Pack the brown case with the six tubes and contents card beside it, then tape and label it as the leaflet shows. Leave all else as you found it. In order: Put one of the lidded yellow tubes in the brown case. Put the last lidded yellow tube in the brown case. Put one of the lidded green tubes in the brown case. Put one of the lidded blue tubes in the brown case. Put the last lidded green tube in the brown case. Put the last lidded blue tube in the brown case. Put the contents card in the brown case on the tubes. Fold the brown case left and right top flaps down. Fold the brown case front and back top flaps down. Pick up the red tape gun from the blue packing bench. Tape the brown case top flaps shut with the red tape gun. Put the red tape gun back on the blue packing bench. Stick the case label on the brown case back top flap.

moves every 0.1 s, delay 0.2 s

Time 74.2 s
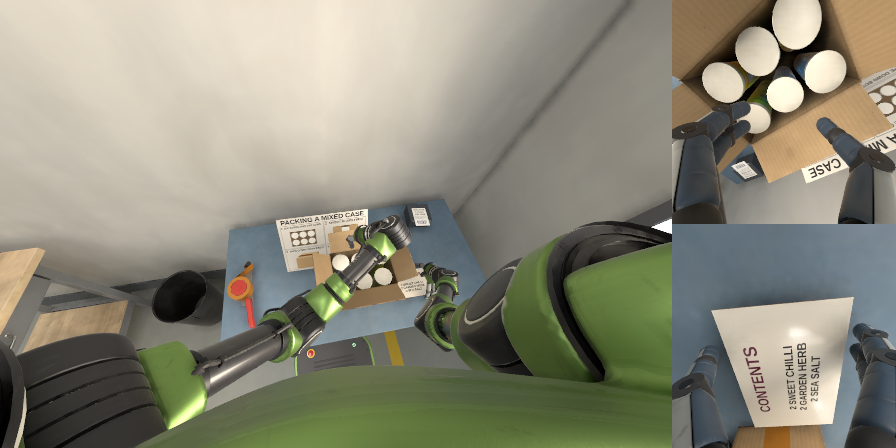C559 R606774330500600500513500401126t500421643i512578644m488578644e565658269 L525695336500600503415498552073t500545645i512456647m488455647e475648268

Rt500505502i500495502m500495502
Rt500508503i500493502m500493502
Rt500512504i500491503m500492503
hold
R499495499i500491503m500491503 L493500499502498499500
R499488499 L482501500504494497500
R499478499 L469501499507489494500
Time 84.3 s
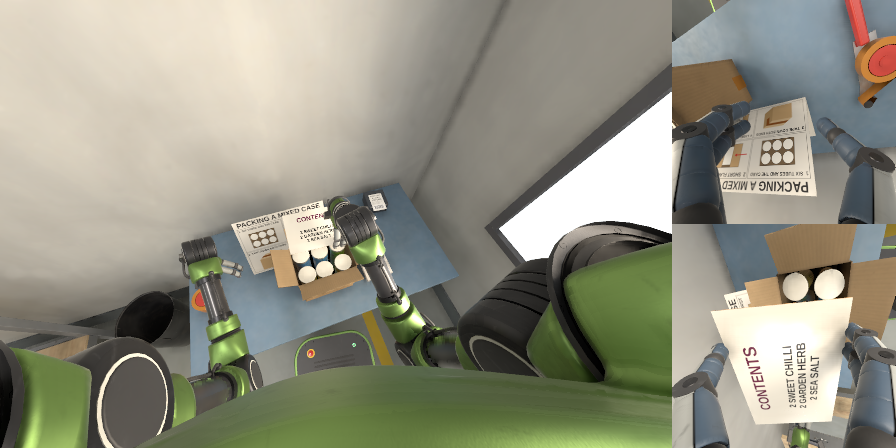C559 R498662347484595526523529407126t500428645i512571646m488571646e551660254 L400703323520598506403519514073t500545645i512456647m488455647e441660239

R502566497491498491500
R503559496492499494500i500490503m500492502
R503547495493499496500
R503531495495500498500
R503517496
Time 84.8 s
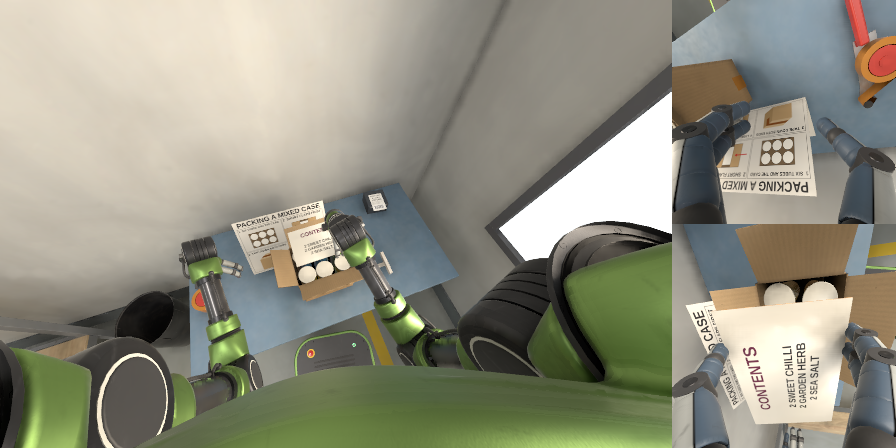C559 R499685346495599515530516406126t500428645i512571646m488571646e552660252 L400703323520598506403519514073t500545645i512456647m488455647e441660239

R502508498499500499500
hold
R500500499
hold
hold
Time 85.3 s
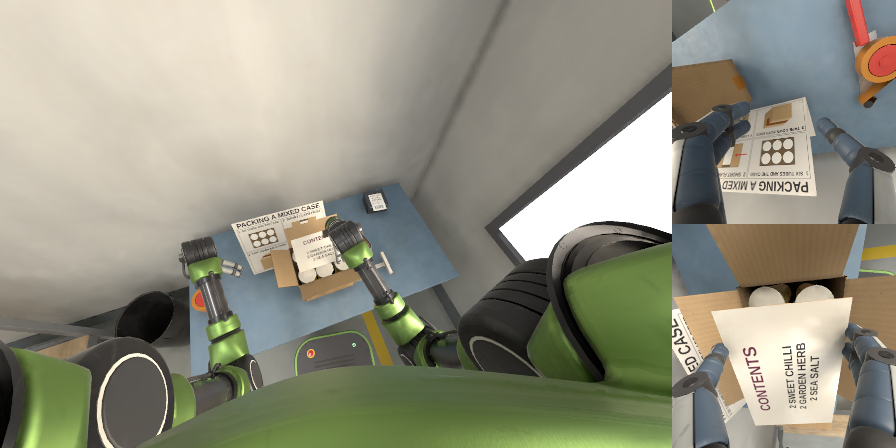C559 R500694345497599510531511405126t500428645i512571646m488571646e552660252 L400703323520598506403519514073t500545645i512456647m488455647e441660239

hold
R500507499
R500516499
R500527500
R499532500500500501500
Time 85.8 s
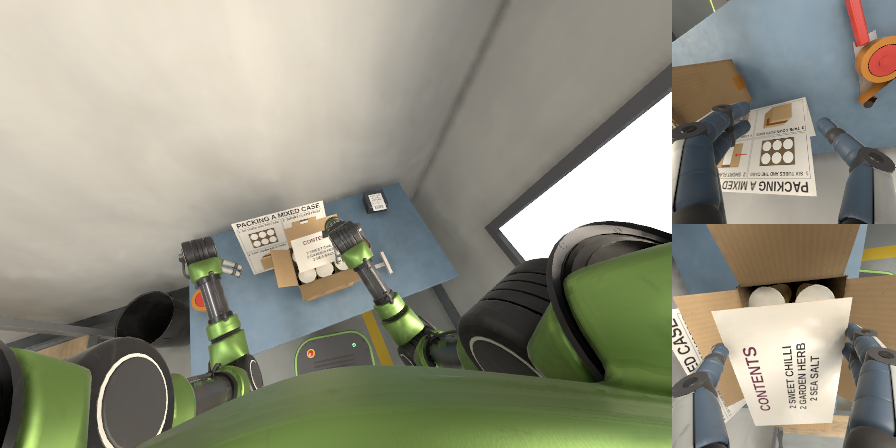C559 R499696345497599510531511405126t500428645i512571646m488571646e553660252 L400703323520598506403519514073t500545645i512456647m488455647e441660239

R499532500
R500530499
R500526499
R501522499
R501516499
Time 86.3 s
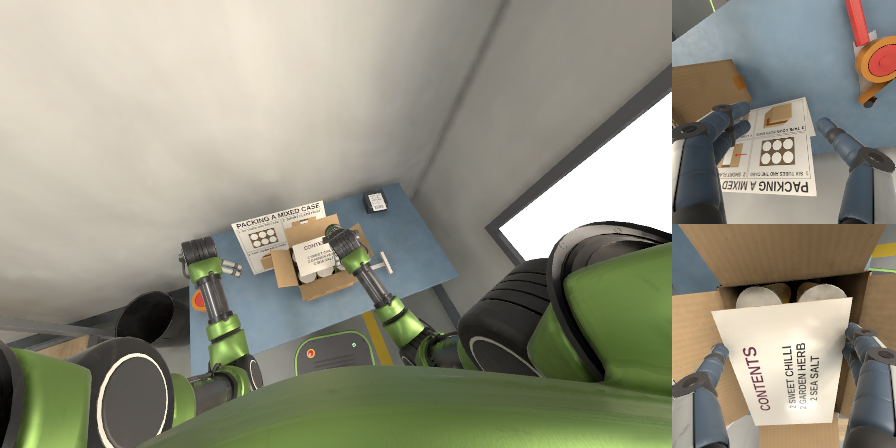C559 R499707345496599510531511405126t500428645i512571646m488571646e553660251 L400703323520598506403519514073t500545645i512456647m488455647e441660239

R501511499
hold
hold
hold
R500500499
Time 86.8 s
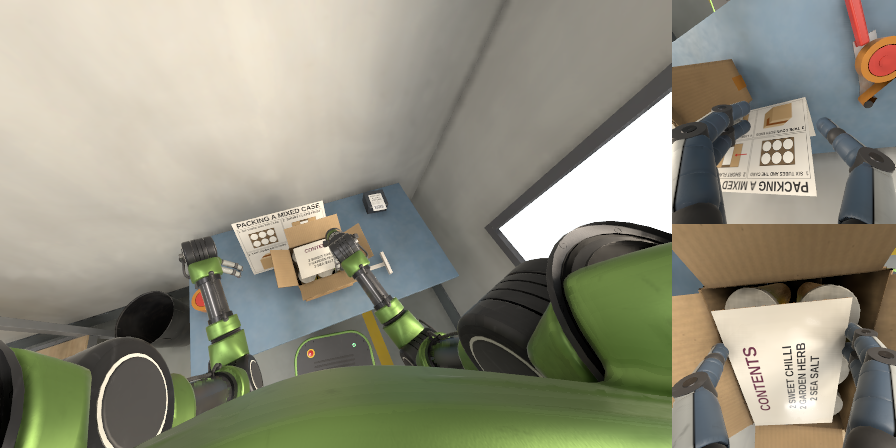C559 R499713345496599510531511405126t500428645i512571646m488571646e553660250 L400703323520598506403519514073t500545645i512456647m488455647e441660239

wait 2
Rt500505501i500495501m500496501
Rt500499500i500500501m500500501
Rt500498500i500502500m500501500
Rt500497500i500503500m500503500
Rt500497500i500503500m500503500
hold
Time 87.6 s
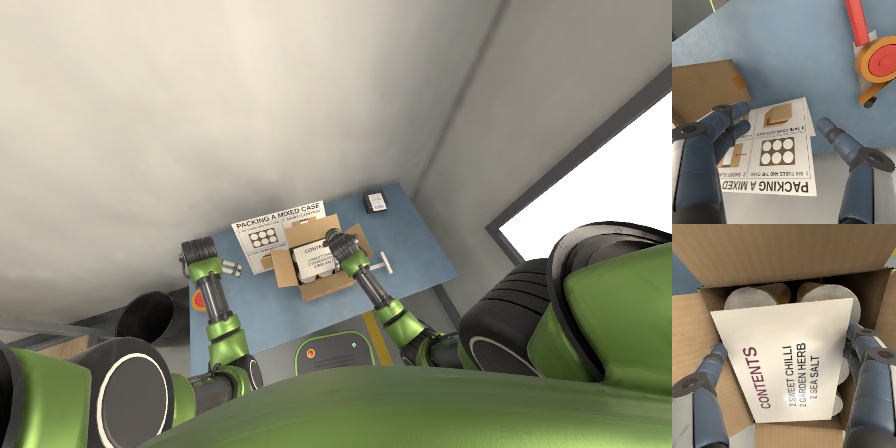C559 R499713345496599510531511405126t500427645i512573646m488573646e553660250 L400703323520598506403519514073t500545645i512456647m488455647e441660239

Rt500497499m500501500
Rt500497499
R501493499t500497499 L505503502
R501481499t500496499 L512509505500499500500
R502466500499501500500t500498499i500499500 L518513507
R504453502499503500500t500501500 L521515507
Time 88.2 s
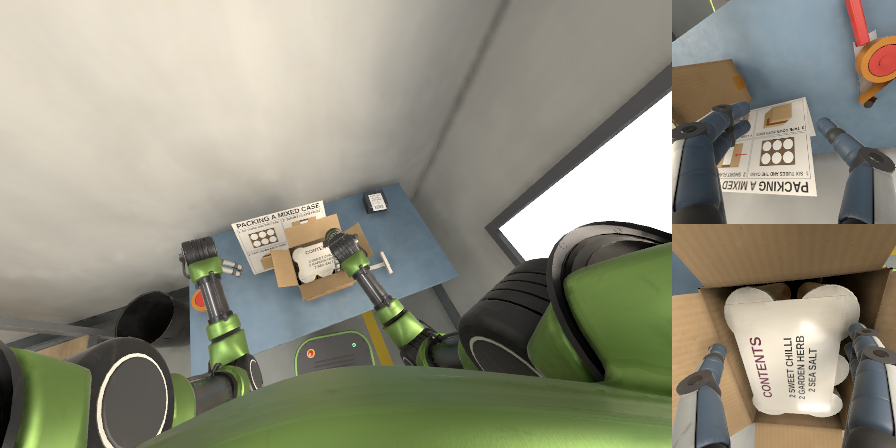C559 R499713346496599511531511406126t500424645i512576646m488576646e553660250 L401704323520598506403519514073t500545645i512456647m488455647e441660239

R514452509497508500500m500499500 L519513506
R530460519495516501500 L514509504
R545474528492524502500
R556487532491530503500
R561495533490533504500 L501500500
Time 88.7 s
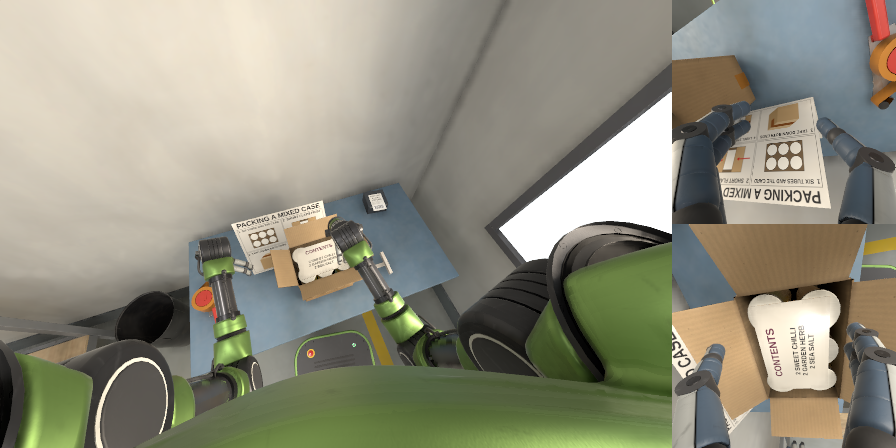C559 R503697348496600508523509403126t500424645i512575646m488575646e551660253 L408709326520598506403519513073t500545645i512456647m488455647e441660239

R563502533491534504500
R563506533491535504500
R563511533492535504500
R563514532492534504500
R563517530493534504500
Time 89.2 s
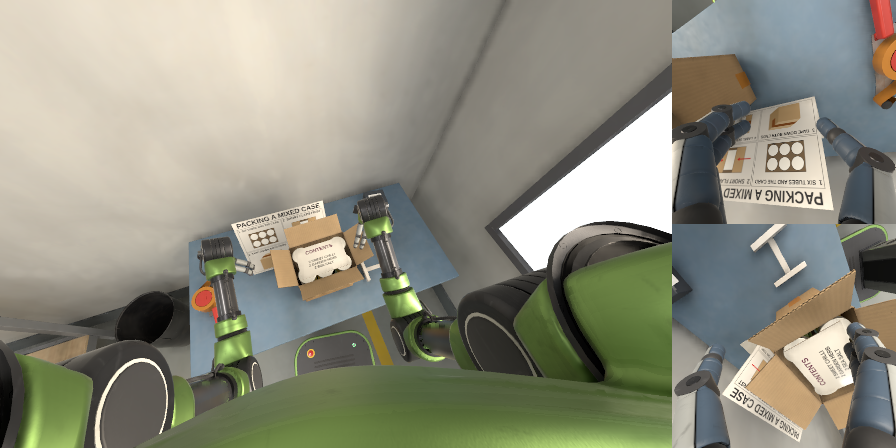C559 R528694361491600497477495403126t500424645i512575646m488575646e548659264 L409710326520598506403519513073t500545645i512456647m488455647e441660238

R559516526494531503500
R550513520496526502500
R537509514497519501500
R523505508499512500500
R512502503
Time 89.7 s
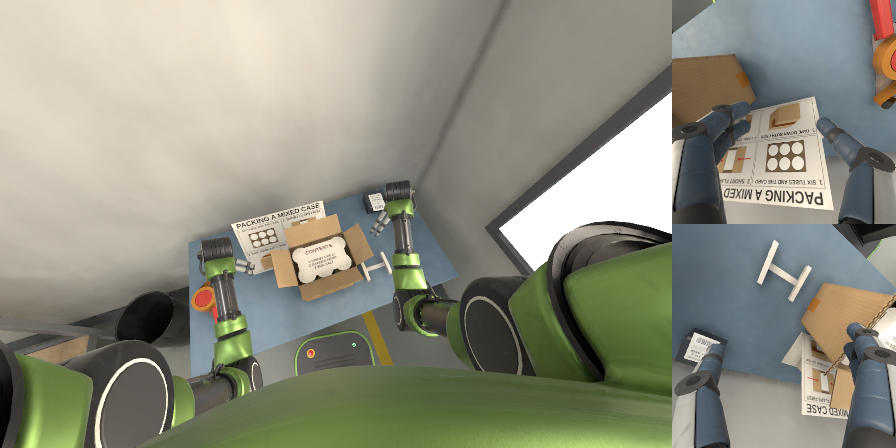C559 R553701372481598493436483425126t500424645i512575646m488575646e551657277 L408710326520598506403519513073t500545645i512456647m488455647e441660238

hold
R502500499500501500500
hold
hold
hold
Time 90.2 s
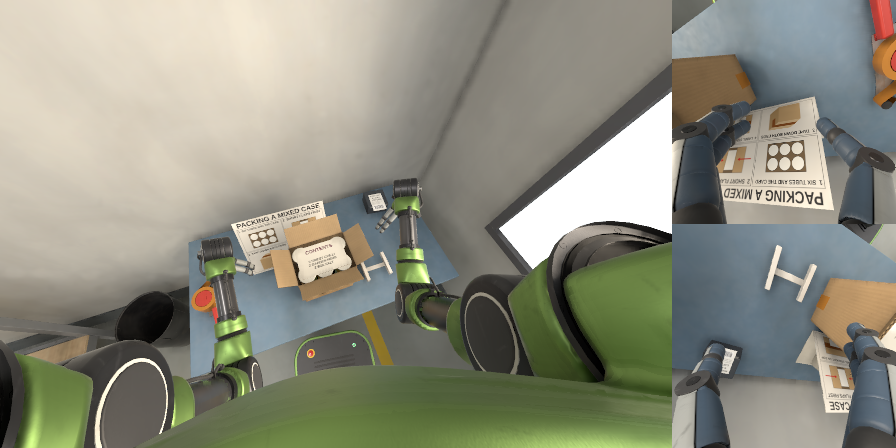C559 R559702375480598494429482432126t500424645i512575646m488575646e552656281 L408710326520598506403519513073t500545645i512456647m488455647e441660238

Lt500503500i500497500m500497500
Lt500518500i500482500m500483500
Lt500535495i500461494m500465495
Lt500548485i500454487m500451485
Lt500538484i500460483m500462484
Lt500524486i500476485m500475485
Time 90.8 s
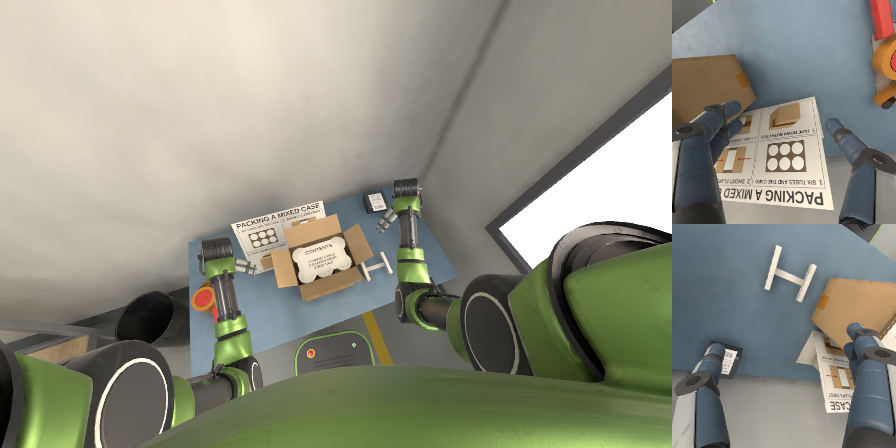C559 R559702375480598494428481433126t500424645i512575646m488575646e552656281 L408710326520598506403519513106t500562645i512439647m488439647e441660238

Lt500511492
hold
hold
R499503499t500491495i500509495m500509495 L501502499t500501499
R498507499t500483489i500517489m500517489 L502504499
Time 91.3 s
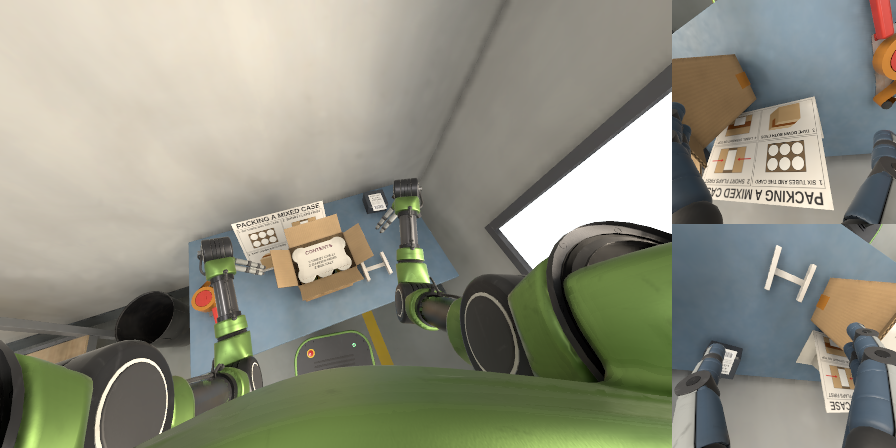C559 R559702375480598494428481433126t500424645i512575646m488575646e552656281 L408710326520598506403519513126t500602627i512400630m488399630e441660238

R497511498t500475483i500525484m500525484 L503506499
R497514498i500520486m500521486 L504507500i500497498
R496516497500499500500m500513491 L506508501501499501500
R496516497t500496496i500505496 L509509502
R493517497 L512509503
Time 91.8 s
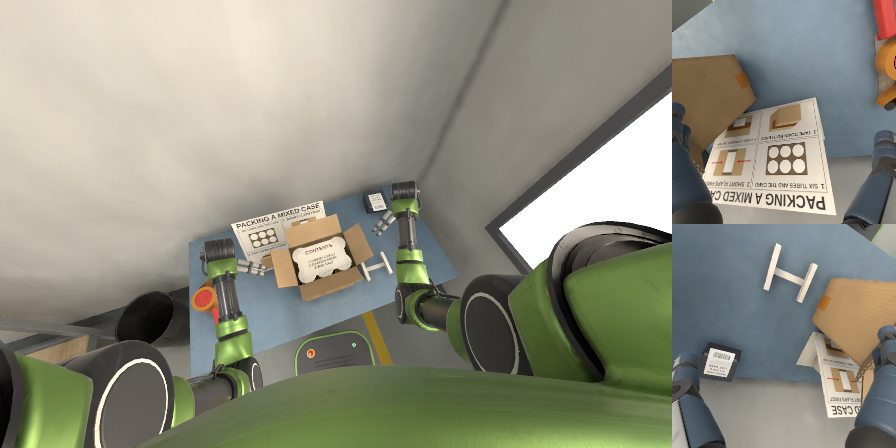C559 R558706375480598494428481433126t500400629i512599631m488600631e552656280 L409712326520598506403519513126t500602628i512399629m488399630e441660238

R490518496 L514509503
R484519494 L514509504
R479518491 L513509504
R480514491 L511507503
R483509492 L509504502
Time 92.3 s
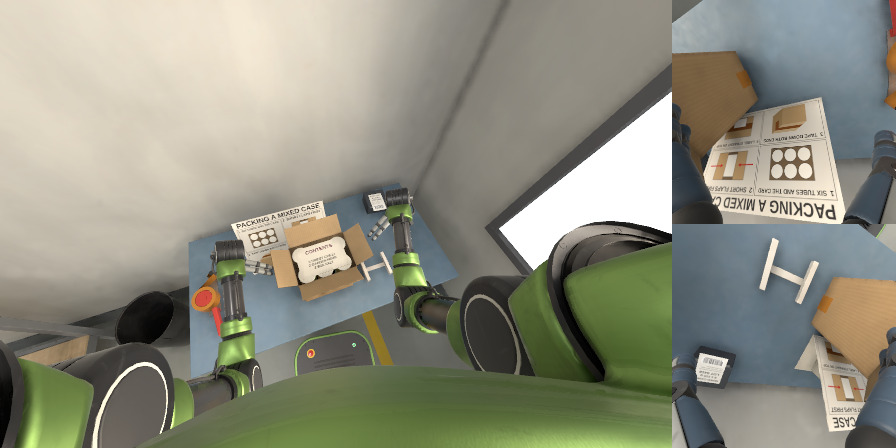C559 R554714373480598494429481432126t500400629i512602628m488602629e551657279 L415716328519598507402518512126t500602628i512397628m488399630e441660237

R485499493 L512496503
R482489493 L517488505
R476480491 L524479508
R470475489 L530475510m500498499
R465478486 L535478511m500498498
